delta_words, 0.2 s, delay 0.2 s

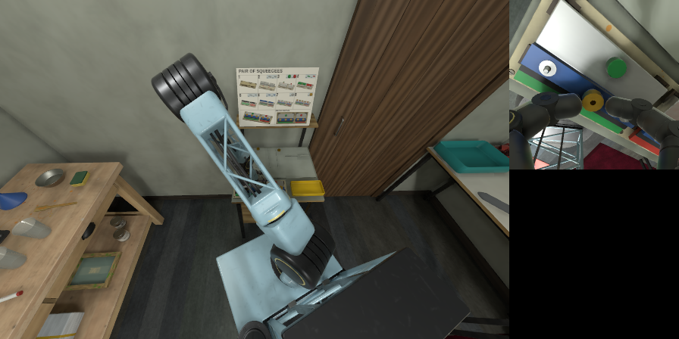R -31 889 570, 9 99 6, 80 -11 59, 24, tips 0 -25 158, 30 125 157, 0 23 160, -30 123 159. Camera 935, 0 78 63, 100 0 0

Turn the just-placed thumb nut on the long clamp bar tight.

R up 1 ccw 29t500500500i500500500m500500500r500503498
